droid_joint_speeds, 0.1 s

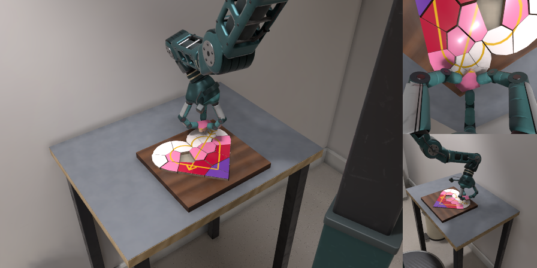R joints 30 26 51 -20 -111 -31, 378 -215 47, 0 0 -100, 100 -1 0, 31, tips 0 -25 136, 19 11 136, -20 12 136. Torso joints 830. Base. Camera -137 568 731, 44 -66 -61, -83 -55 0

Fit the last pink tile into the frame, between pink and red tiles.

[-0.42, -0.43, 0.70, -0.63, 0.31, -1.26, 0.89, 0.000, 0.000, 0.000, 0.000, 0.000, 0.000, 0.000, 0.000, 0.000, 0.000, 0.000, 0.000, 0.00]
